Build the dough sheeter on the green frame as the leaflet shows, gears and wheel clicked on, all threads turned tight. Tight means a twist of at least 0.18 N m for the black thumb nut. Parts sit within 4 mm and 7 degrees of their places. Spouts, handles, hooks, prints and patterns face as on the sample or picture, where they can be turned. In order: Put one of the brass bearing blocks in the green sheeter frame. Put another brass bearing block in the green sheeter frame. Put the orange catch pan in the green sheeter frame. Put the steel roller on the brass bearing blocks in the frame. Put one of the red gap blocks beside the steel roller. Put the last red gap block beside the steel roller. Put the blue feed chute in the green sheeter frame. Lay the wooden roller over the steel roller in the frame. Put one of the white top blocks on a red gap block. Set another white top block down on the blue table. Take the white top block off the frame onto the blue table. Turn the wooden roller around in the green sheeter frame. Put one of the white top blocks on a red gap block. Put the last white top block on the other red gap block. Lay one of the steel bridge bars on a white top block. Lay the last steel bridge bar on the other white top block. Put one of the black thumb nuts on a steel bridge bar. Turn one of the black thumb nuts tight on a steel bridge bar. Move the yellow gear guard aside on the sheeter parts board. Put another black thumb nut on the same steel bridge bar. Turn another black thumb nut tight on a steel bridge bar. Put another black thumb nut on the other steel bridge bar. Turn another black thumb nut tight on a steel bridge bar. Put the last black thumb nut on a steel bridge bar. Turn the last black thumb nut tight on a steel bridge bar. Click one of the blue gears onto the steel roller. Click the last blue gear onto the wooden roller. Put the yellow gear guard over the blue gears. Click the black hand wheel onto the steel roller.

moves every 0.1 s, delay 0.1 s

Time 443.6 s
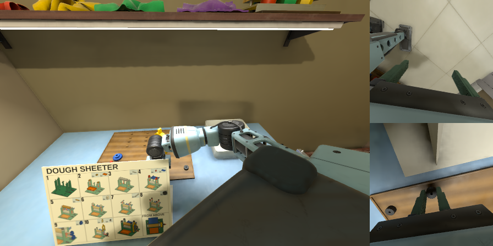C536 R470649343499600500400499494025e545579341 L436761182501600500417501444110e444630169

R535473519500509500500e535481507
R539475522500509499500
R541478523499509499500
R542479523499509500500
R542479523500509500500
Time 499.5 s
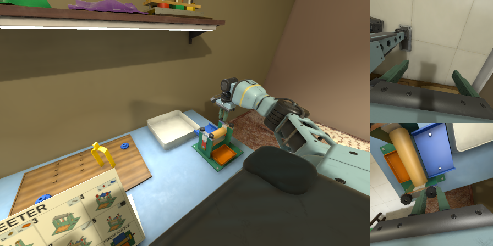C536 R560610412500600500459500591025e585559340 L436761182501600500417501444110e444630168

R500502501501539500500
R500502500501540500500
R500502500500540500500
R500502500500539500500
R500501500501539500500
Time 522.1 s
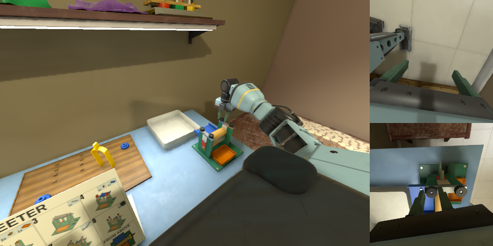C536 R560611412499600501579501438032e584566339 L436761181501600500417501444110e444630168

R500500500500445499500
R500500500499445500500
R500500500499445500500
R500500500500445500500e502495500
R500500500500445500500
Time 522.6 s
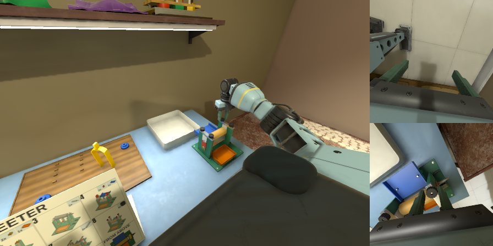C536 R559611412500600500593500537032e584565340 L436761181501600500417501444110e444630168

R501499500500445500500
R500501500500445499500
R500500500500446499500
R500500500500445500500
R500500500499445500500
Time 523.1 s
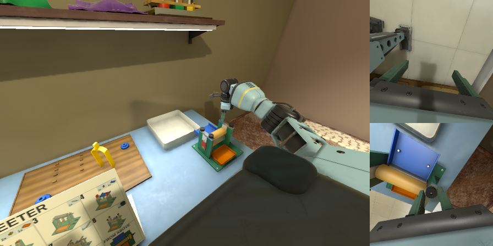C536 R560611412500600501516499599032e584563340 L436761182501600500417501444110e444630169

R500500500500453500487
R499500500500491500500
R500500500500532500500e501498500
R500500501500552500500
R500500500500555500500
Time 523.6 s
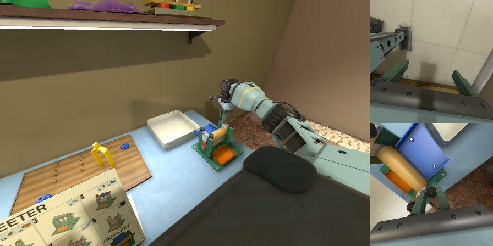C536 R560611412500600500500500600026e585563340 L436761182501600500417501444110e444630169

R500500500501555500500
R500500500501555500490
R500500500501555500500
R500500500501555500500 L500500500
R500500500501555500500e501500500
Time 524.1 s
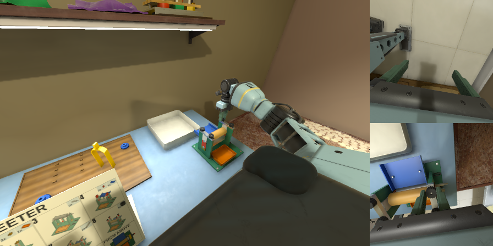C536 R560611412500600500586500550026e584564339 L436761181501600500417501444110e444630168

R500500500501555500500
R500500500500555500500
R499500500500555500500
R499500500500555500500
R499500500500555500500e500500500
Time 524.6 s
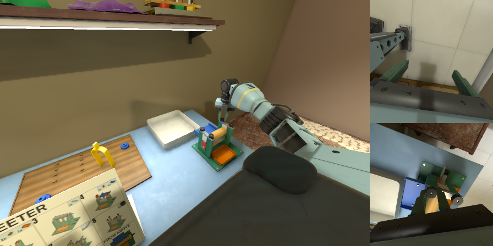C536 R560611412500600500587500451026e583565339 L436761181501600500417501444110e444630168

R499500500501555500500
R499500500501556500500
R499500501500556501500
R499499501500557501500
R500499501501558500500
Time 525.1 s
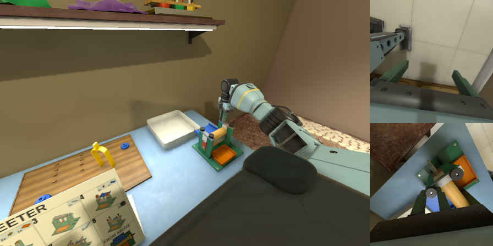C536 R560611412499600500503500400027e583566339 L436761181501600500417501444110e444630168

R500500501501553500500
R500500500500533500500
R500500500500513500500
R500500500500504500500
hold
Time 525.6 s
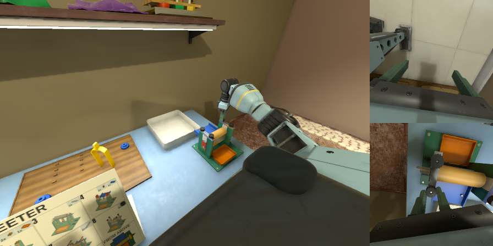C536 R560611412500600500446500416026e582568339 L436761181501600500417501444110e444630168

hold
R501500500500479500510e502495500
R501500500500456500509
R501500500500447499500
R500500500500446499500
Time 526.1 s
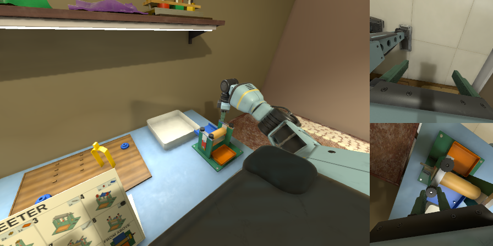C536 R560611412500600500493500400026e583567340 L436761182501600500417501444110e444630169

R500500500500445500500
R500500501500446500500
R500500500500446500500
R500500500500446500500
R500500500500447500500e502495501
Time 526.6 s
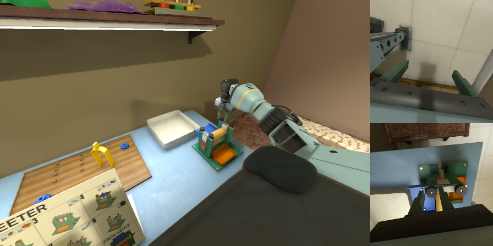C536 R560611413499600501582501442035e584566339 L436761182501600500417501444110e444630169

R500499500499451499500
R500492500500469499500
R499485499
R494480497500501500500
R486481494500506500504
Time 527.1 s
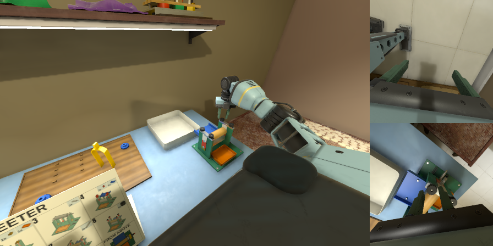C536 R559606412500600501599500486035e584563340 L436761182501600500417501444110e444630169

R473490488499508500500
R463501484499509500500
R460510483500510500500
R463513483500510500500
R473511487500507500500e495506501
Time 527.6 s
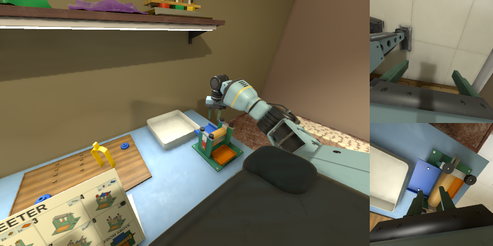C536 R540606404500600500595500468039e581567340 L436761182501600500417501444110e444630169

R483507492500504501500
R492504497500502501500
hold
hold
hold
B500500502
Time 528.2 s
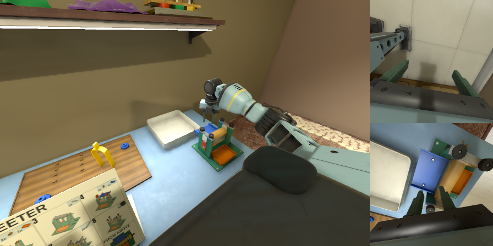C536 R536608402500600501593500464039e580567340 L436761181501600500417501444110e444630168

B501501508
B503502518
B505503528
B506503537
B507504544
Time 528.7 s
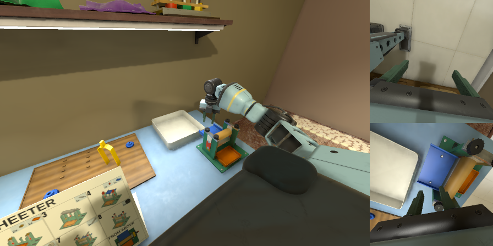C536 R536608402500600500593500464039e580567340 L436761182501600500417501444110e444630168

B508505552
B509506559
B509506565
B510507570
B511508575
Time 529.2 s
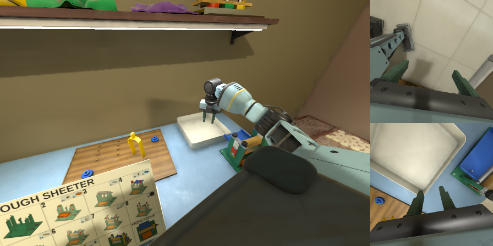C536 R536608402500600500593500464039e580567340 L436761181501600500417501444110e444630168

B512508578
B512508580
B512508580
B512508579
B511507578
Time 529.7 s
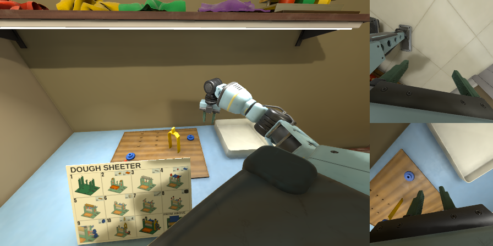C536 R536608402500600500593500464039e580567340 L436761181501600500417501444110e444630168

B511507576
B511507572
B510507567
B509506561
B508505555
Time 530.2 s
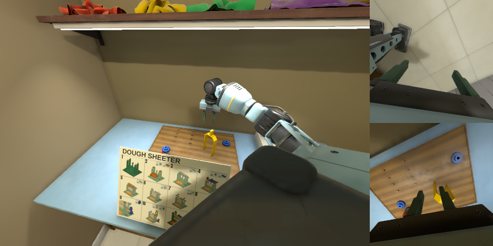C536 R536608402500600500593500464039e577567342 L436761181501600500417501444110e445630167

B507505547
B506504539
B505503531
B503502522
B502501512
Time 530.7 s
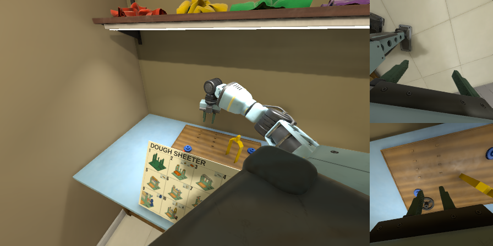C536 R536608402500600500593500464039e580567340 L436761181501600500417501444110e444630168

hold
hold
B500500500
hold
hold
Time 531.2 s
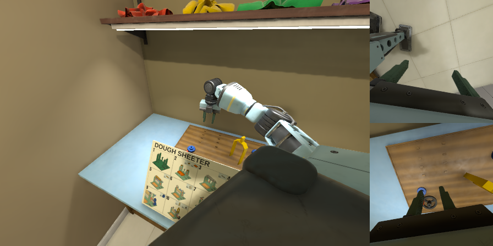C536 R536608402500600500593500464039e580567340 L436761181501600500417501444110e444630168

hold
hold
hold
Re501496500
Re503491501
Re504488501
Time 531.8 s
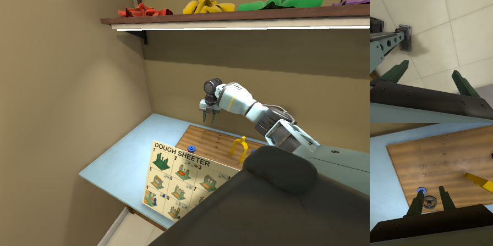C536 R536608402500600500593500464039e580567340 L436761182501600500417501444110e444630169

Re504488501
Re504487501
Re503487501
Re503487501
Re502487501
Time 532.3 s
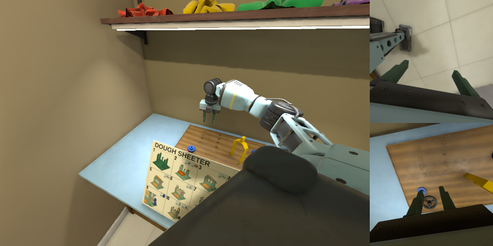C536 R536608402500600501593500464039e582560341 L436761182501600500417501444110e444630168

hold
hold
hold
hold
R496505497
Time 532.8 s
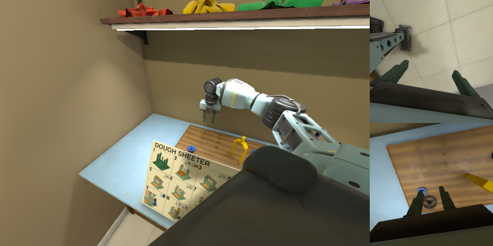C536 R536608402500600501593500464039e583557341 L436761181501600500417501444110e444630168

R491512495
R484521492500501500500
R477527489500502500500e491508502
R473533486499502500500e488510503
R471534486500502500500
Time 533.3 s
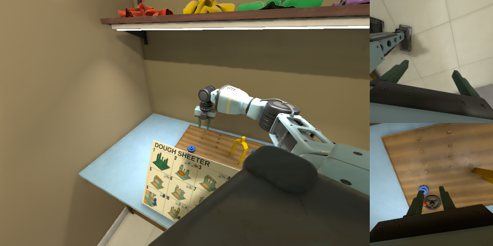C536 R527618398500600500593500462039e580560341 L436761182501600500417501444110e444630169

R472537485500502500500
R473535486500502500500
R478533489
R483527492500501500500
R491519496
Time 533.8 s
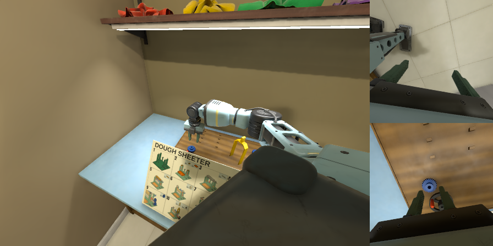C536 R514637391501600500591499460039e572568342 L436761181501600500417501444110e444630168

R496513498500501501500
R499508499
R499505500
R500502500
R500501500
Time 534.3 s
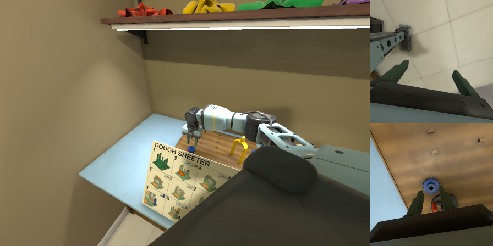C536 R512642390500600500591500458039e569571342 L436761181501600500417501444110e444630168

hold
hold
hold
R500506500
R500511499
R500514499
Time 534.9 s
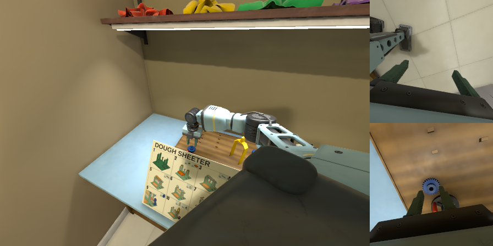C536 R512644390500600500591500458039e569572342 L436761181501600500417501444110e444630168

R500514500
R500512500
R500508500
hold
hold
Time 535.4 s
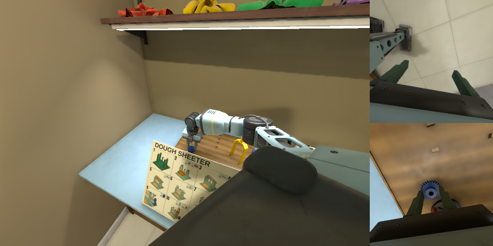C536 R512650390500600500591500458039e568575341 L436761181501600500417501444110e444630168

R500500500500500500461
hold
hold
hold
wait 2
R499493500500499501500e501493502
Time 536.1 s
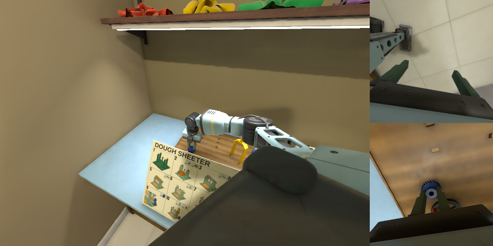C536 R512650390500600500591500458026e568575341 L436761181501600500417501444110e444630168

R499484499499498502500
R499472497496495506500
R500465494493493510500
R500459491492491512500
R500458487492490513500
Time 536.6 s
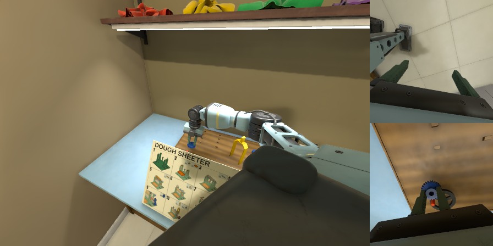C536 R511635388487599491594510468026e575569341 L436761182501600500417501444110e444630169

R501458483493491514500
R503459480493491514500
R504460477493491514500
R505462476494491514500
R505463474495491515500e527489489
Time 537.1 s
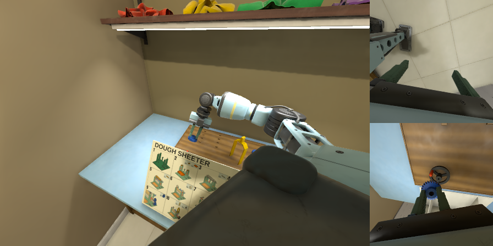C536 R513612376464590476593532483026e589564337 L436761182501600500417501444110e444630168

R506464473495491516500e527489488
R506466473495492515500
R506471474495493513500
R504477481497495510500
R502487488498497506500
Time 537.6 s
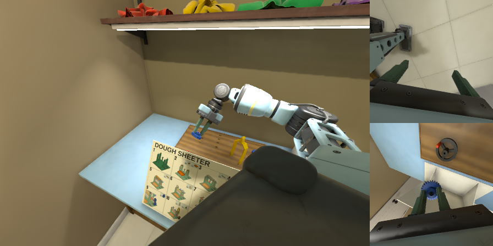C536 R516596364448578464585553492026e600560332 L436761182501600500417501444110e444630168

R501494495499499503500
R500498499
hold
hold
B499500499
B495496492
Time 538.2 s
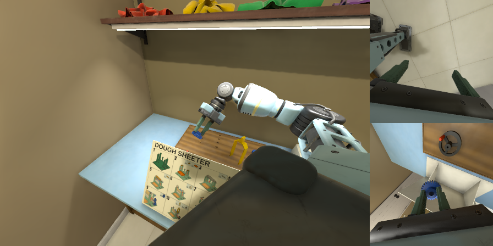C536 R516594361445575463582556492026e603559330 L436761181501600500417501444110e444630168

B486489478
B476481462
R506499499500500501500 B467476449
B461472441
B459471437
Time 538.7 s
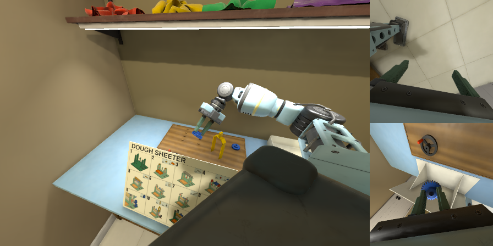C536 R516594361445575462582556492026e598559333 L436761181501600500417501444110e442630167

B460472439
B464475444
B471479454
B480485468
B490492484
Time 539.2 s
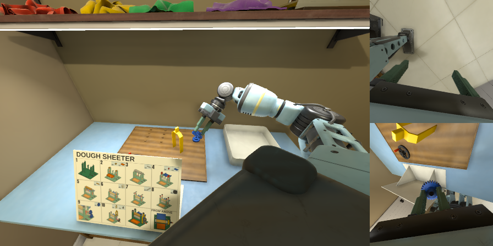C536 R516593362445575463582557493026e599559332 L435761182500600500417500444110e442630168

R496501501 B497496493
B497494491
B493487481
B488480471
B483474463
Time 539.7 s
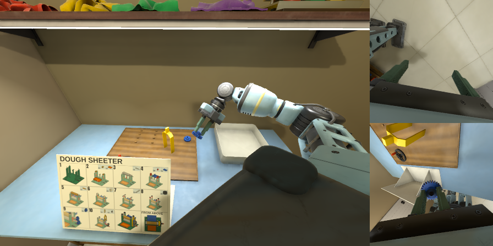C536 R517594361446575462583556493026e601559331 L437761182501600500417501444110e444630168

B481470458
B480468454
B479468452
B479468453
B480470456
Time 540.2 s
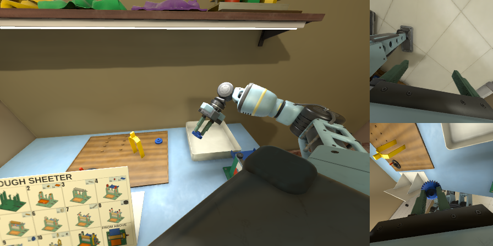C536 R516594361445575462582556492026e599559332 L436761181501600500417501444110e443630167

B483473461
B486478468
B490484476
B494490485
B498496493
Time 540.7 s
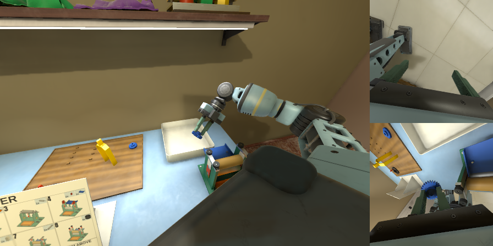C536 R516594361445575462582557493026e601559331 L435761181501600500417500444110e443630168

B499496495
B499491489
B497484480
B496478472
B494473466
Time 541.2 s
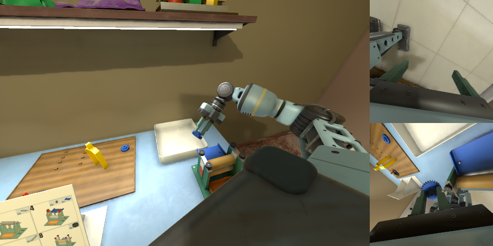C536 R516594361446575463582556493026e601559331 L436761182501600500417501444110e444630167

B493469462
B493467459
B493466456
B492466456
B493467458
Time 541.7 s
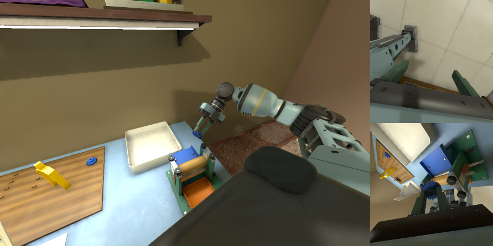C536 R516594361445575463582556492026e599559331 L436761181501600500417501444110e443630166

B493470461
B494473465
B495477471
B497483478
B498489485
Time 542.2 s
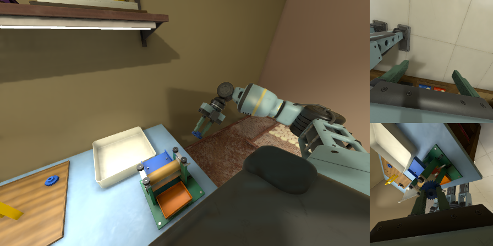C536 R516594361445575462582556492026e600559330 L435761181501600500417501444110e443630167

hold
hold
hold
hold
hold
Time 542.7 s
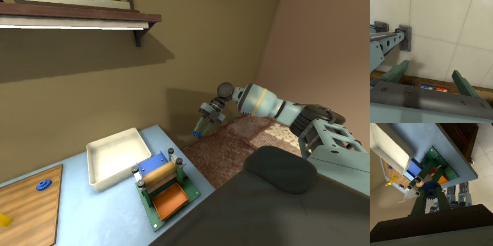C536 R516594361445575463582556493026e603559330 L436761182501600500417501444110e444630169

R500505500499499503500
R499510499499498506500
R498518499498496509500
R498523498498494513500
R498528498498494516500
